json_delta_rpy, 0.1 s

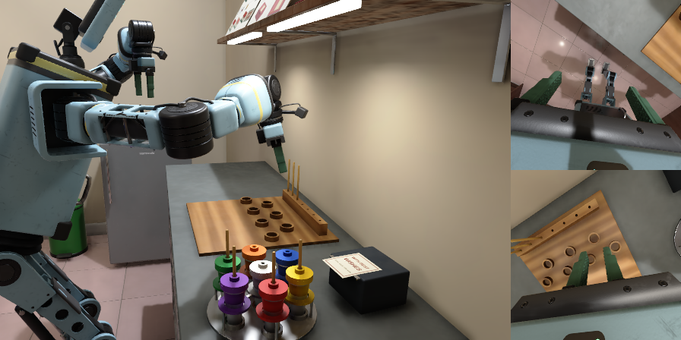R 513 -465 199, 21 -16 -97, -60 -80 0, 26. L 348 114 364, 0 0 -100, 0 -100 0, 110. Base. Camera -129 -1251 456, 56 79 -26, 82 -57 1

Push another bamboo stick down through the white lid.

{"right": {"position": {"x": 19.0, "y": 13.4, "z": -0.2}, "rotation": {"roll": -0.3, "pitch": 0.1, "yaw": 2.2}}}
